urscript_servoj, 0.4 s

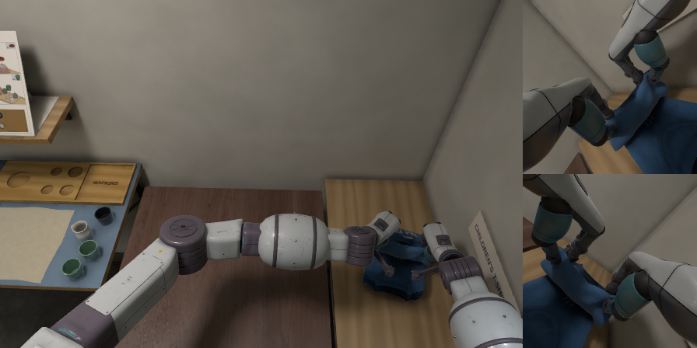R joints 109 54 -95 79 66 -21 17, 951 -352 148, 35 3 -94, 86 38 33, 3, tips 20 37 153, 29 61 154, 8 60 154. L joints 102 4 -85 70 21 -61 65, 926 -218 146, 34 2 -94, -91 24 -33, 4, tips 22 -37 153, 30 -62 155, 3 -61 155. Torso joints 424. Base. Camera 167 -221 1218, 57 32 -75, 47 -88 -2
servoj([1.8967, 0.9407, -1.6630, 1.3836, 1.1543, -0.3639, 0.2920]) # right
rq_move(250) # right
set_thumb([0.020, 0.037, 0.153]) # right
set_index([0.029, 0.061, 0.154]) # right
set_middle([0.008, 0.060, 0.154]) # right
servoj([1.7735, 0.0748, -1.4888, 1.2232, 0.3582, -1.0687, 1.1359]) # left
rq_move(246) # left
set_thumb([0.022, -0.037, 0.153]) # left
set_index([0.030, -0.062, 0.155]) # left
set_middle([0.003, -0.061, 0.155]) # left
set_torso([0.424])
set_base([0.000, 0.000, 0.0000])

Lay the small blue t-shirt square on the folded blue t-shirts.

servoj([1.8592, 0.9728, -1.6533, 1.4363, 1.0736, -0.3710, 0.3583]) # right
rq_move(255) # right
set_thumb([0.025, 0.069, 0.141]) # right
set_index([0.028, 0.038, 0.144]) # right
set_middle([0.007, 0.051, 0.149]) # right
servoj([1.7471, 0.0870, -1.5028, 1.2716, 0.3456, -1.0959, 1.1673]) # left
rq_move(255) # left
set_thumb([0.025, -0.071, 0.140]) # left
set_index([0.028, -0.039, 0.144]) # left
set_middle([0.007, -0.050, 0.148]) # left
set_base([0.000, 0.000, -0.0001])
